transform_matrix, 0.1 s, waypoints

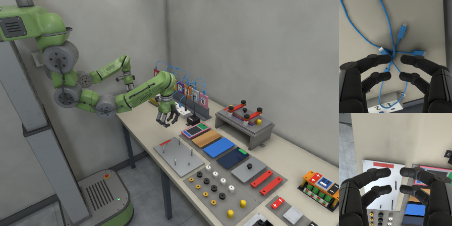R 461 -367 912, 0 0 -100, 99 16 0, 14, tips 18 -15 131, 18 15 131, -18 15 130, -18 -15 130. L 512 233 850, 5 2 -100, 40 92 4, 15, tips 18 16 131, 18 -15 131, -18 -15 131, -18 15 131. Base. Camera -10 -1135 1557, 45 71 -54, 83 -56 -5
right matrix: -0.165 0.986 0.001 0.461 0.986 0.165 -0.002 -0.367 -0.003 0.001 -1.000 0.912; gripper: 0.014; thumb: 0.018 -0.015 0.131; index: 0.018 0.015 0.131; middle: -0.018 0.015 0.130; ring: -0.018 -0.015 0.130
left matrix: -0.916 0.398 0.048 0.512 0.399 0.917 0.022 0.233 -0.035 0.040 -0.999 0.850; gripper: 0.015; thumb: 0.018 0.016 0.131; index: 0.018 -0.015 0.131; middle: -0.018 -0.015 0.131; ring: -0.018 0.015 0.131
base: 0.000 0.000 0.000

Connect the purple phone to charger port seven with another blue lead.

right middle: -0.018 0.015 0.131; ring: -0.018 -0.016 0.131
left matrix: -0.781 0.623 0.052 0.514 0.624 0.781 0.015 0.232 -0.031 0.044 -0.999 0.850; gripper: 0.016; thumb: 0.018 0.016 0.130; index: 0.018 -0.016 0.130; ring: -0.018 0.015 0.130
base: -0.001 0.000 0.000
